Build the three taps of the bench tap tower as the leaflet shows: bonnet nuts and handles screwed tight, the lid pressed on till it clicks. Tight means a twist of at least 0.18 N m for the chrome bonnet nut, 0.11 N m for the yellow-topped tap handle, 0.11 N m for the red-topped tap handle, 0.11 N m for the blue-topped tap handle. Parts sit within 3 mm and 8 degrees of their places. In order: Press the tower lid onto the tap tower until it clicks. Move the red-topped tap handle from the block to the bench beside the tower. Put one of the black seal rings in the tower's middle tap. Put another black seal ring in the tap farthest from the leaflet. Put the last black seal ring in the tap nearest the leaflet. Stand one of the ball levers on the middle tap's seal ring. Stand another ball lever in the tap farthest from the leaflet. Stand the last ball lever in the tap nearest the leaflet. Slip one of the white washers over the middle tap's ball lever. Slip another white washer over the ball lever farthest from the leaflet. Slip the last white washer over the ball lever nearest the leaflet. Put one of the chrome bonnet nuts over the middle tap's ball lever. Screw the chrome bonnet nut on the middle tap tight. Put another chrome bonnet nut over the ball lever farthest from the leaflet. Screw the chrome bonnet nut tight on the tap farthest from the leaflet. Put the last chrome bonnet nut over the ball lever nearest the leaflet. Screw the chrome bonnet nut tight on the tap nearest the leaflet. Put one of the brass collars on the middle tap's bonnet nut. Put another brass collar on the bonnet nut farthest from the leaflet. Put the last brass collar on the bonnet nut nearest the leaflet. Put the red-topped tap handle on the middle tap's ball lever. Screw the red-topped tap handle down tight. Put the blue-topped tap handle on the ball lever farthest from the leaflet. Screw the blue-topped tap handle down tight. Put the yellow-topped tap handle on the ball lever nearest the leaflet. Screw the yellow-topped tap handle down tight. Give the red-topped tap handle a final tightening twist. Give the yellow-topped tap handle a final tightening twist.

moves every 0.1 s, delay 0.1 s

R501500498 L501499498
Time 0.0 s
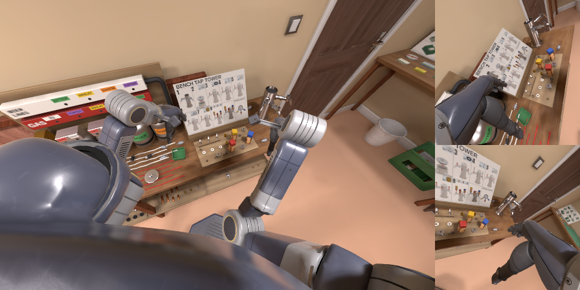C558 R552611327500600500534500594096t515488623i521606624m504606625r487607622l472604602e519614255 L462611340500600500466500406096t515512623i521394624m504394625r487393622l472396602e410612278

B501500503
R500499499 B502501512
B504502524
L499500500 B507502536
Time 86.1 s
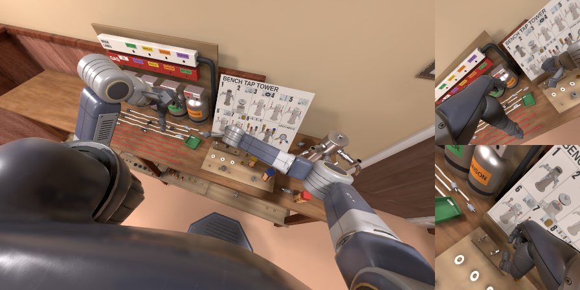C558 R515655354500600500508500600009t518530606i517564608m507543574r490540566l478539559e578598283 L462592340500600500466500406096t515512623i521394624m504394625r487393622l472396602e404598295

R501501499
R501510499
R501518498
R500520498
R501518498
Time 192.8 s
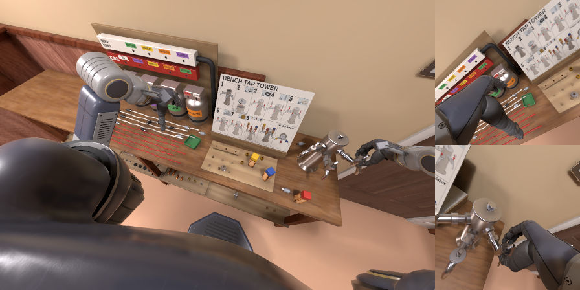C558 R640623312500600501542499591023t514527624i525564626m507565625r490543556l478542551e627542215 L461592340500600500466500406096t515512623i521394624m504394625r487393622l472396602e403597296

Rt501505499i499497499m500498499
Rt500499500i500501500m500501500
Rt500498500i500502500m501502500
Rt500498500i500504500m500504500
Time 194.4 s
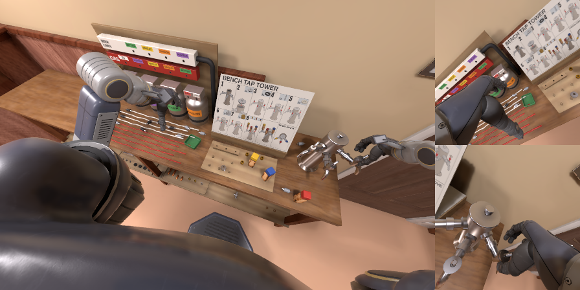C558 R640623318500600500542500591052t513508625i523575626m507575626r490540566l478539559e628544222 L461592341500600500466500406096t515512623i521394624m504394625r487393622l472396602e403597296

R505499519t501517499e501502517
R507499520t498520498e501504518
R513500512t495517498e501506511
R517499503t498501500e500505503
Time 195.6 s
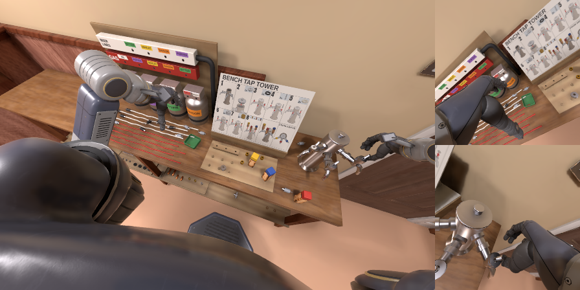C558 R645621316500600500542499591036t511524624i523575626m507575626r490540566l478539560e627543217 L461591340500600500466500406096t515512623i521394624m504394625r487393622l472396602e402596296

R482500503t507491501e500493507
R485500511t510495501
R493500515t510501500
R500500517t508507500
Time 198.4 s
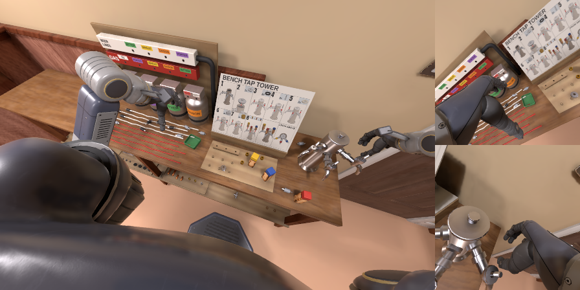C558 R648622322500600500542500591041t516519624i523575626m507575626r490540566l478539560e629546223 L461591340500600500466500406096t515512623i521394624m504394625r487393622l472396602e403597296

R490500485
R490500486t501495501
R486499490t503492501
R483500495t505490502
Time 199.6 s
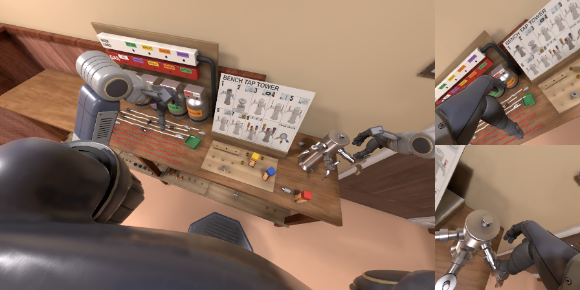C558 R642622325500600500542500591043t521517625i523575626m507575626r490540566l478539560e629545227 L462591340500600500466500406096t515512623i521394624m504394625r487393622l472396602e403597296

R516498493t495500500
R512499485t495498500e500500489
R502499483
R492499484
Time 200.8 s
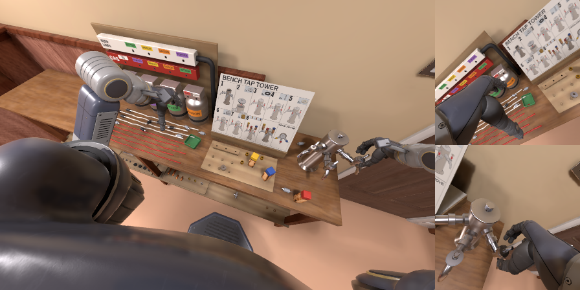C558 R640623313500600500542500591046t518514625i523575626m507575626r490540566l478539560e627542215 L461591340500600500466500406096t515512623i521394624m504394625r487393622l472396602e403597296

Rt497504500
hold
hold
Rt500501500
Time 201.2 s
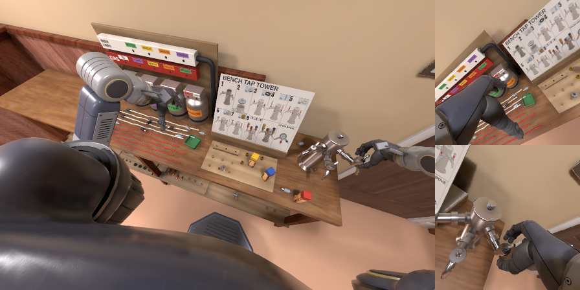C558 R640623312500600500542500591043t515517625i523575626m507575626r490540566l478539560e627542215 L461592340500600500466500406096t515512623i521394624m504394625r487393622l472396602e403597296

R499499500
R502498506
R505496512
R501497513
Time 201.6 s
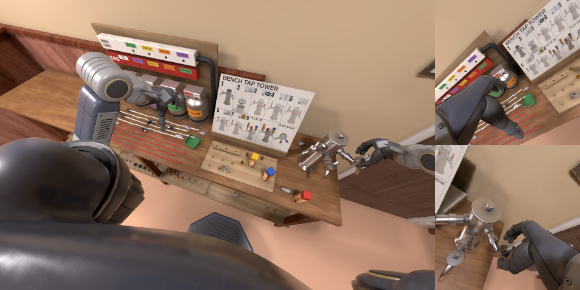C558 R641623315500600500542500591046t515515625i523575626m507575626r490540566l478539560e628543217 L461592340500600500466500406096t515512623i521394624m504394625r487393622l472396602e403597296

R494498512
R489499506t501509499
R488499498500499500500t501512499
R495501490500490500500t501512499
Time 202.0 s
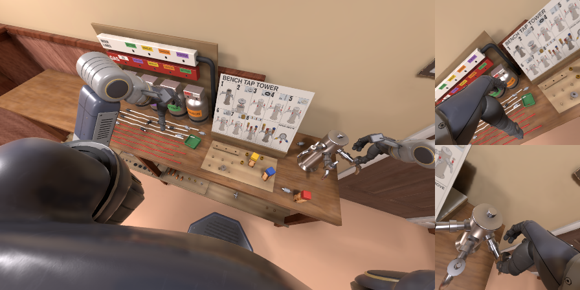C558 R637623317500600500542500591043t515517624i523575626m507575626r490540566l478539560e628543219 L461592340500600500466500406096t515512623i521394624m504394625r487393622l472396602e403597296

R504502486500481500500t500504500
R509502486500476500500t500499500
R507501491501471500500t499498500e499550483
R502500497501467500500e497563493
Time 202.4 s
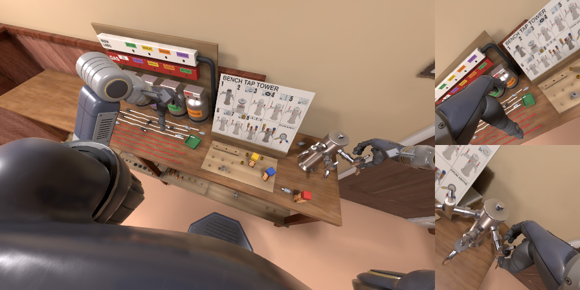C558 R640623313500600500508500600041t516520624i523575626m507575626r490540566l478539560e628556211 L461591340500600500466500406096t515512623i521394624m504394625r487393622l472396602e403597296

R500500499500465500500e496556510
R499501499499459499500t500499500e498538527
R499501499499453499500
R499500499500450500500
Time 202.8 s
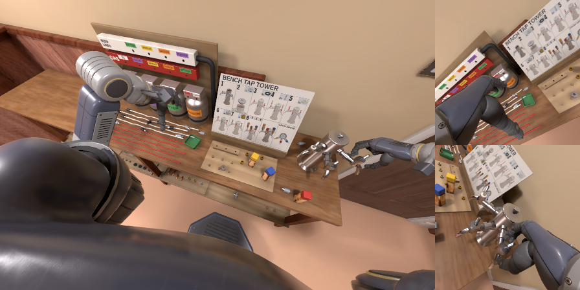C558 R640623312500600500448500586042t515519624i523575626m507575626r490540566l478539560e627573221 L461591340500600500466500406096t515512623i521394624m504394625r487393622l472396602e403597296

R499499499500451500500e501491554
R499498499500458500500
R499498499500468499500e498485542
R499498499500482499500
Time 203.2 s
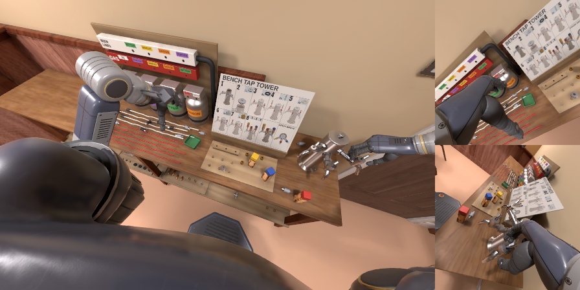C558 R640624312499600501408499539042t515518624i523575626m507575626r490540566l478539560e626569240 L461591340500600500466500406096t515512623i521394624m504394625r487393622l472396602e403597296

hold
hold
hold
hold
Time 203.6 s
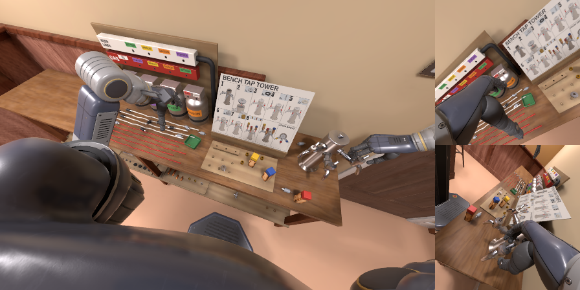C558 R640623312500600501406499534042t515518624i523575626m507575626r490540566l478539560e626568242 L461591340500600500466500406096t515512623i521394624m504394625r487393622l472396602e403597296

hold
R500500500
hold
R499500499
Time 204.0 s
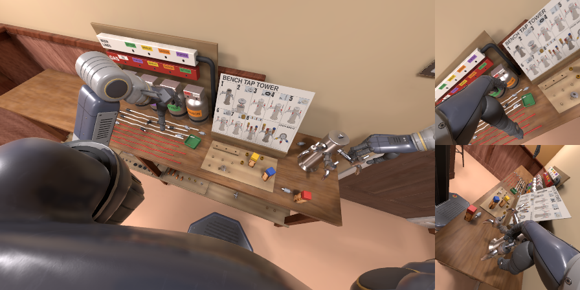C558 R640623312500600500406500534042t515518624i523575626m507575626r490540566l478539560e626568243 L461591340500600500466500406096t515512623i521394624m504394625r487393622l472396602e403597296

hold
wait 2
Rt500508500i500490499m500491499
Rt500512500i500487499m500487499
Rt500511500i500489500m500489500
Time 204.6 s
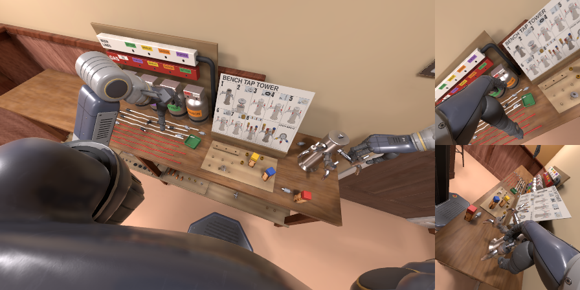C558 R640624312500600500406499534028t515525624i524568625m507568625r490540566l478539560e626568243 L461591340500600500466500406096t515512623i521394624m504394625r487393622l472396602e403597296

Rt500503500i500501500m500499500
Rt500505499i499496499m499497499
Rt502521493i498489496m499490495r500500497l501500498
Rt504533486i498481494m499483492
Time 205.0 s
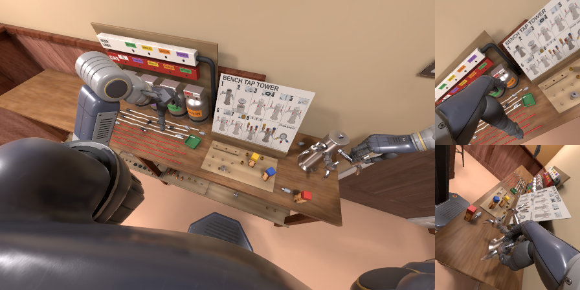C558 R640624312500600500406500534023t515529624i523567626m506566625r490540566l479539559e626568243 L461591340500600500466500406096t515512623i521394624m504394625r487393622l472396602e403597296

Rt504536483i498479492m499481491r500500497l501500497
R500499499500508500500t505536483i497478492m499480491r500500497
R500499498500524500500r500500497l500500498
R500499498500538500500t505534484m499482492r500500497l500500498e505506456
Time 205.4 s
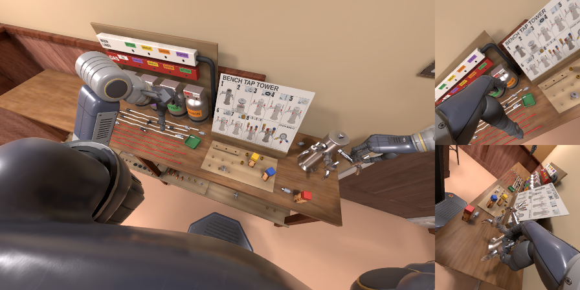C558 R640624312500600500413500549020t514530624i524567625m506565625r490540562l479539556e627569236 L461591340500600500466500406096t515512623i521394624m504394625r487393622l472396602e403597295

R500499498500546500500t505532486i497479493r500500497l500500498
R500499499500549500500t504530487i498480493m500484493l500501498e499502451
R500499500501549500500t504528489i498481494m501485494r500501497l500501498
R500499500501545499500t504525490i497483495m501487495l500501498
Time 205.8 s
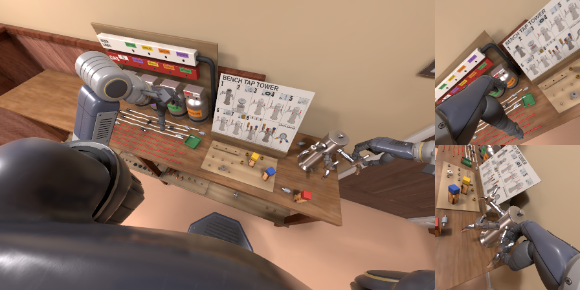C558 R640624312500600500467500594020t514530624i525566625m506564625r490540559l478540553e627570216 L461591340500600500466500406096t515512623i521394624m504394625r487393622l472396602e403597296

R499498500501539500500t504524491i496485495m500488495l500501498e500480480
R499499500501536500500t504523492m499489496r500501499
R499499500500535500500t503521493i497487496m499491496l500501499e502479497
R499499500500534501500r499501499
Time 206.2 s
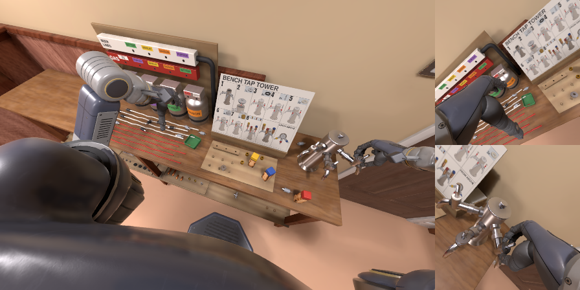C558 R640623312500600500523500597021t515529624i524566625m506563625r490542557l478541551e627561210 L461591341500600500466500406096t515512623i521394624m504394625r487393622l472396602e403597297

R499499500500534501500t503524492m500491496r499501499
R499499501500536500500t504526491i498486496m500490496r500501499
R500499501500540500500t504527490
R500499501500544500500
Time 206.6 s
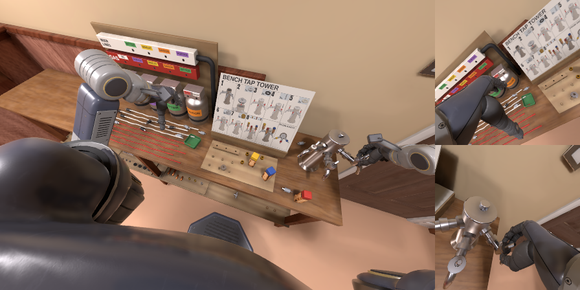C558 R640623312499600500570501571021t514528624i524565625m506563625r490543556l478542551e628558215 L461590341500600500466500406096t515512623i521394624m504394625r487393622l472396602e403596297

R500499501500548500500t505527490
R501499501500551499500e500509548
R501499501500552499500t507526491
R501499501500552500500e493509551
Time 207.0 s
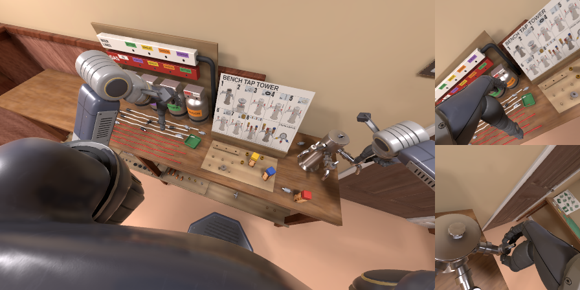C558 R640624312500600501600500505021t512527624i524564625m505563625r490543556l478542551e629564234 L462591341500600500466500406096t515512623i521394624m504394625r487393622l472396602e403597296

R502499501499552500500t508525491i498489496m500491496
R502499501499551500500e487507546
R501499500499543500500t510524492i498490497m501492497e488496539
R501499500499533501500e491486529
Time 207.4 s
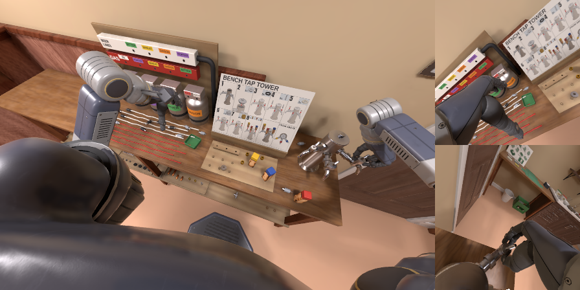C558 R640624312500600500578500438021t509528624i524563625m506564625r490543556l478542551e624566252 L462592340500600500466500406096t515512623i521394624m504394625r487393622l472396602e403597296

R501499499500520501500t513525492m500490496
hold
R500499498
hold
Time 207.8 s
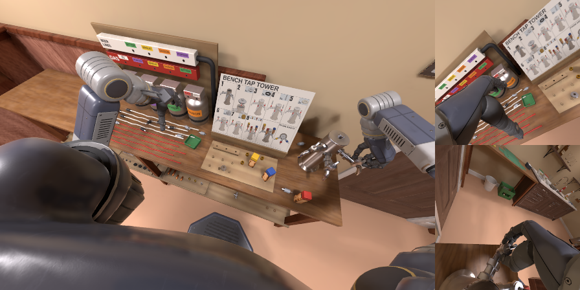C558 R640624312500600501567501426021t513528624i524563625m506565625r490543556l478542551e623563255 L461591340500600500466500406096t515512623i521394624m504394625r487393622l472396602e403597296

Rt507519494i498493497m500491496
Rt502507499i499498499m500497499
Rt500499500i500501500m500501500
Rt500498500i500502500m500502500
Rt501497500i500503500m500503500
Rt501497500i500504500m500504500
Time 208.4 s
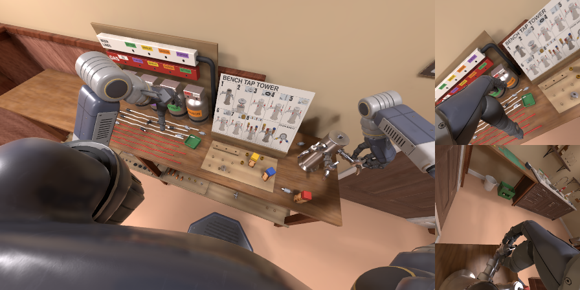C558 R640624312500600501566501425027t512524624i523565625m506568625r490543556l478542551e623563255 L461591340500600500466500406096t515512623i521394624m504394625r487393622l472396602e403597296

Rt502494500i500508500m500506500r500500503l501498502
Rr500499504l500499503
Rt502497500i500505500r500498507l501498506
Rt501500500r500499504l500499504
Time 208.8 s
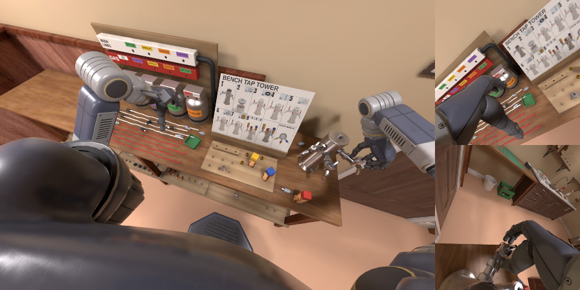C558 R640624312500600500566501425039t514519624i523573625m506573625r490541560l478540554e623563255 L461591340500600500466500406096t515512623i521394624m504394625r487393622l472396602e403597296

Rr500500504
Rr500500502l500500502
Rr500500502
Rr500500502
Rl501500501
R500499499500497500500r500499501
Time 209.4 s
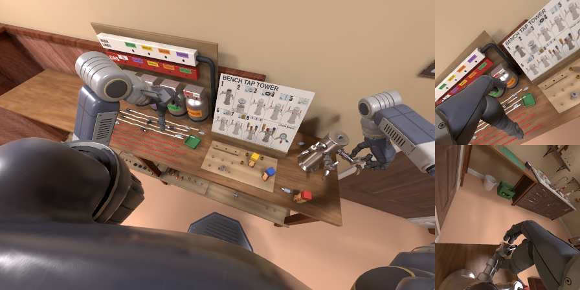C558 R640624312499600500566501425039t515520624i524573625m506574625r490541565l479539558e623563255 L461591340500600500466500406096t515512623i521394624m504394625r487393622l472396602e403597296

R500499499500484499500l500500501e504494493
R500499499500468499500
R499498499500457500500e512486468
R499498499500451500500
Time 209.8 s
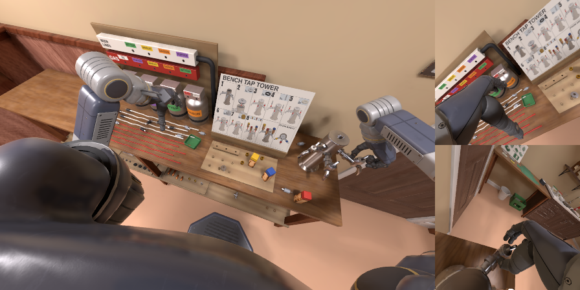C558 R640623312500600500592500460039t515520624i524573625m506574625r490540566l478539559e626559247 L461591340500600500466500406096t515512623i521394624m504394625r487393622l472396602e403597296

R500499498500449500500e510487455
R500499499501449500500
R499500499501449501500e504493452
R499499499500450500500
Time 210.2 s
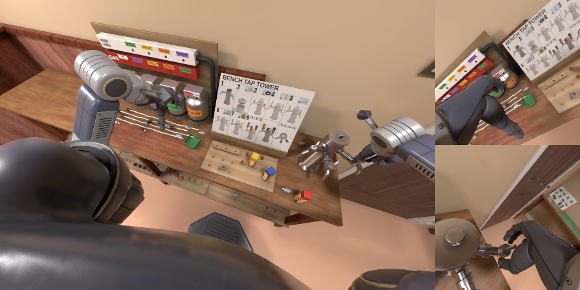C558 R640624312500600500593501536039t515520624i524573625m506574625r490540566l478539559e629555226 L461591340500600500466500406096t515512623i521394624m504394625r487393622l472396602e403597296

R500499499501455500500e498493463 Le500500500
R500500499501459501500e497486474
R500499499501463500500
R501498499501467500500
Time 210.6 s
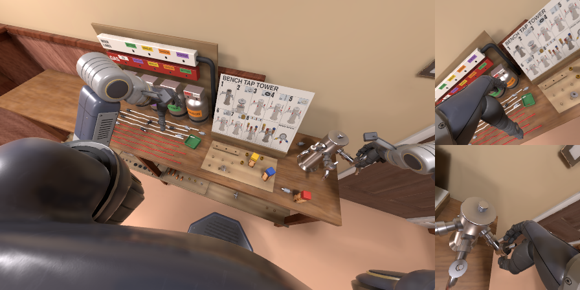C558 R639625312500600499553500585039t515520624i524573625m506574625r490540566l478539559e628551214 L461592340500600500466500406096t515512623i521394624m504394625r487393622l472396602e403598295

R502499499500469500500
R502499500501470500500
R500499500501470500500
R500499499500470500500
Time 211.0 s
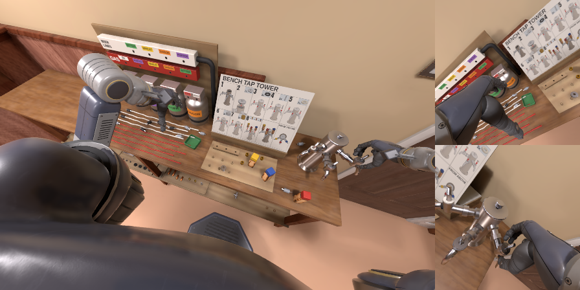C558 R640624312500600500509500600039t515520624i524573625m506574625r490540566l478539559e628558211 L461592340500600500466500406096t515512623i521394624m504394625r487393622l472396602e403598295

R499499499500480500500
hold
hold
hold
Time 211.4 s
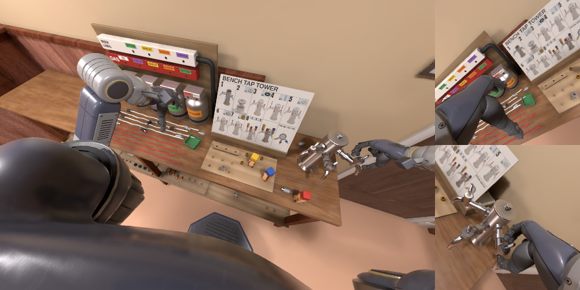C558 R640624312500600500491500600039t515520624i524573625m506574625r490540566l478539559e627562212 L461592340500600500466500406096t515512623i521394624m504394625r487393622l472396602e403598295

hold
Rt500503500i500498500m500496500
Rt500512500i500490500m500488500
Ri500489500
Rt500504500i500494500m500494500
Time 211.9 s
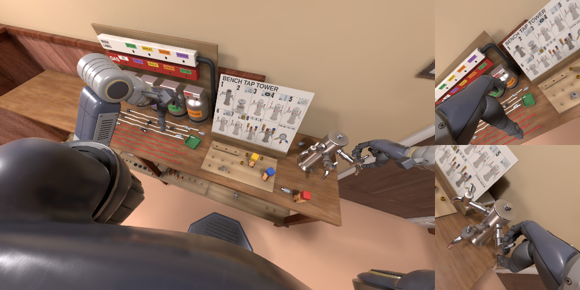C558 R640624312500600500492500600024t515527625i524567625m506565626r490540566l478539559e627562212 L461592340500600500466500406096t515512623i521394624m504394625r487393622l472396602e403598295

Rt501505499i500499500m500497499
Rt502520493i499492497m500491495r500500498l501500498
Rt504533487i498485495m499485493r500500497
Rt504535485i497483494m499484492l501500497
R499499499501501500500t505535485i497481494m499483493r500500497
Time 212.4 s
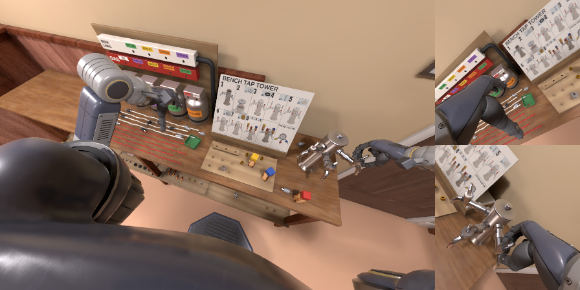C558 R640624312500600500492500600020t515529624i524566625m505562625r490540563l479539557e627562212 L461592340500600500466500406096t515512623i521394624m504394625r487393622l472396602e403598295

R499499500500513500500r500500497l500500498
R499499500499526500500t504532487i498482494m500486494r500500497l500500498e502472499
R499499500500530500500t505530488i497484494m501488494r500500497l500500498
R499499499501530500500t508526491i497488496m501489496r500500497l500501498e500476505
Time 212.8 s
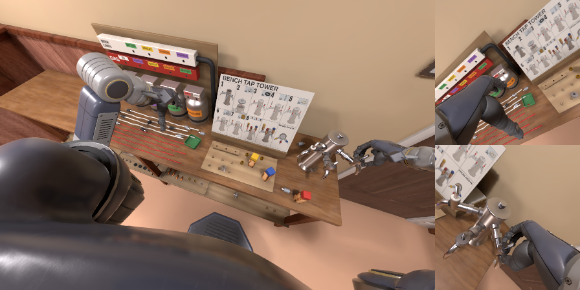C558 R640624312500600500522500598018t509530624i525564625m505562625r491540560l479540554e628553212 L462592340500600500466500406096t515512623i521394624m504394625r487393622l472396602e403597296

R499500499500530500500t510522493i497490497m501491496l500501498e501499505 Le500499501
R499499500500530501500t512519494i498491497m500491496r499501498l500501498e502514506
R500499500501531501500t513517495i498492497m500491496l500501498
R498499501501525500500t513516496i498492498m499494498
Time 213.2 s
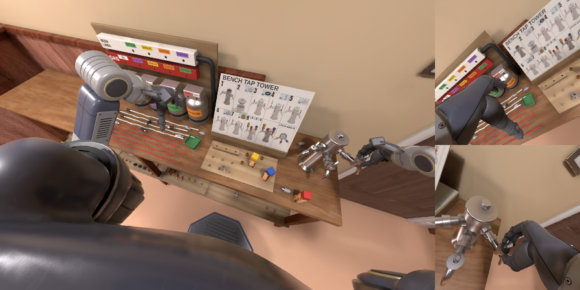C558 R640623312500600500562500578017t509530623i524565625m506559624r490541557l478541552e628554214 L461591340500600500466500406096t515512623i521394624m504394625r487393622l472396602e402597296

R496498502500513500500t513518495i498490497m500497499r500502499l500501499
Rt513521494i498489497
Rt513520494
Rt513519494r500501499
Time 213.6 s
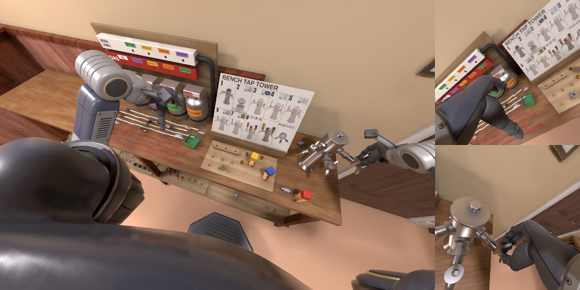C558 R641623312500600500571500570015t510531624i524565625m506557623r490543556l478542551e628554216 L461591341500600500466500406096t515512623i521394624m504394625r487393622l472396602e403596297

Rt508510497i499494498
Rt501501500i500499500m500499500r500499500
R495498504t500499500i500501500m500501500
R495497503t501498500i500503500m500503500
R495496502t502497500i500504500m500505500
R496496501t503495500i500508500m500510500r500500502l500499501
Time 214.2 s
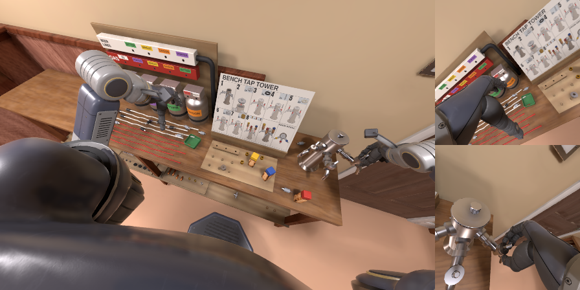C558 R640623312500600500571500571023t508526624i524567625m506560624r490542556l478542551e628554216 L461591341500600500466500406096t515512623i521394624m504394625r487393622l472396602e403596296

R497496500t505493500m500514501l500498504
R499496499t506494500i500504500r500499506l501497504
R500496498t504497500m500505501r500499504l501499505
Rt502500500
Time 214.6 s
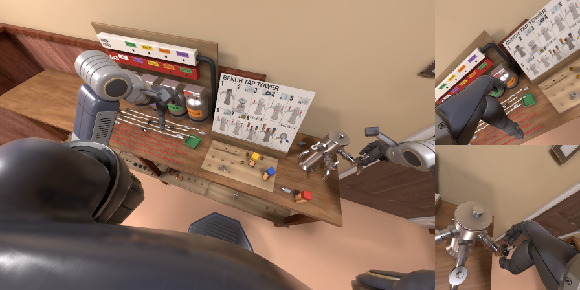C558 R640621312500600500571500571040t514519624i524574625m506574625r490541560l478539555e629553216 L461591340500600500466500406096t515512623i521394624m504394625r487393622l472396602e403596296

Rr500500502l500500503
Rr500500502
Rr500500502l500500502
R499496499r500500502
R499488499r500500502
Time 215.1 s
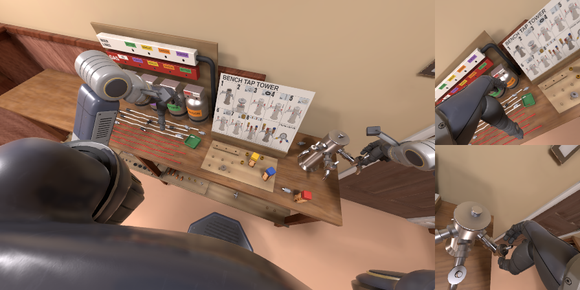C558 R640621312500600500571500571039t515519624i524574625m506574625r490540564l478539559e628553215 L461591340500600500466500406096t515512623i521394624m504394625r487393622l472396602e403596296

R498477499r500500502
R496466499e499481499
R486463501500499500500e498476502
R468470503500498500500e499481506
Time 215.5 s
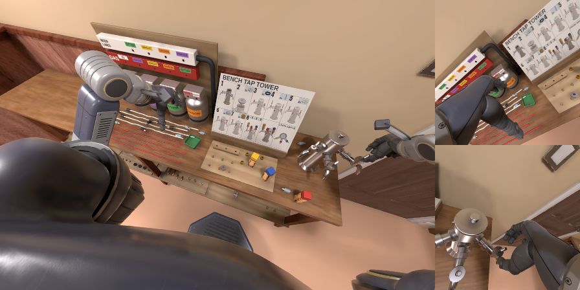C558 R638610312500600500571500571039t515519624i524574625m506574625r490540566l478539559e628546215 L461592340500600500466500406096t515512623i521394624m504394625r487393622l472396602e403597296

R451483505500497500500e500488513
R440494506500497500500e501491522
R433504507500496500500e501497533
R432510507500495500500e501501539
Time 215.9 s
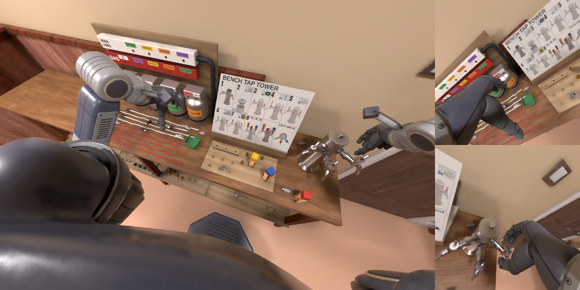C558 R616604315500600501567499574039t515519624i524574625m506574625r490540566l478539559e628542224 L461591340500600500466500406096t515512623i521394624m504394625r487393622l472396602e403597296

R433514506499495501500e499506546
R433518506499495501500e495510554
R434521506500495500500e489514560
R435522506500494500500e483516561
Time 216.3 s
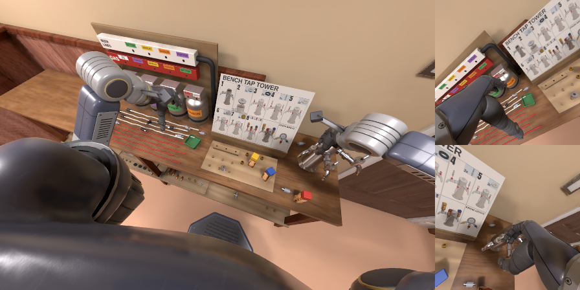C558 R587611318500600500562500579039t515519624i524574625m506574625r490540566l478539559e626546247 L461592340500600500466500406096t515512623i521394624m504394625r487393622l472396602e403597296

R436524506500494500500e475520562
R437526505500495500500e469524560
R438528505500495501500e463525555 Le500500502
R438529505500494501500e457526550
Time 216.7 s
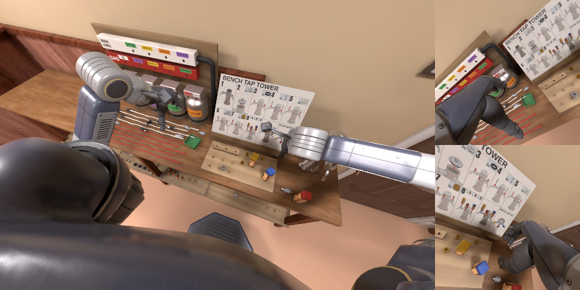C558 R559622321500600500555500584039t515519624i524574625m506574625r490540566l478539559e613555273 L461591340500600500466500406096t515512623i521394624m504394625r487393622l472396602e403597296

R440531505500494500500e453527544
R441534505500495500500e450529537
R443537505501495500500e449528530
R446541504501495500500e450529522
